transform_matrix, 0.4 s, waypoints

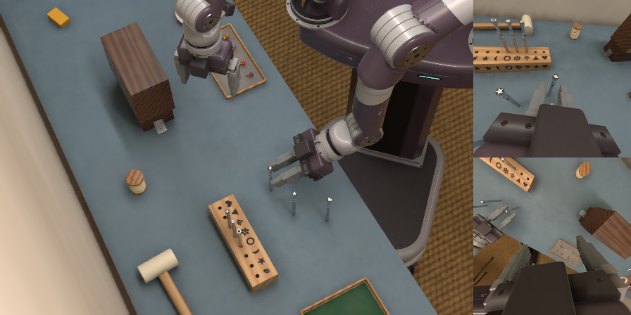R 298 -347 274, 0 0 -100, 0 -100 0, 94. L 364 -189 75, 40 -71 -58, -87 -50 0, 28. Camera 1078 35 1546, -44 -19 -88, -31 95 -5
right matrix: 1.000 0.000 -0.002 0.298 0.000 -1.000 0.002 -0.347 -0.002 -0.002 -1.000 0.274; gripper: 0.094
left matrix: 0.285 -0.869 0.405 0.364 -0.501 -0.495 -0.710 -0.189 0.817 0.000 -0.576 0.075; gripper: 0.028

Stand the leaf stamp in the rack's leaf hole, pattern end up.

right matrix: 1.000 0.000 -0.001 0.298 0.000 -1.000 0.001 -0.347 -0.001 -0.001 -1.000 0.274
left matrix: 0.285 -0.869 0.405 0.366 -0.502 -0.495 -0.709 -0.193 0.817 -0.001 -0.577 0.072
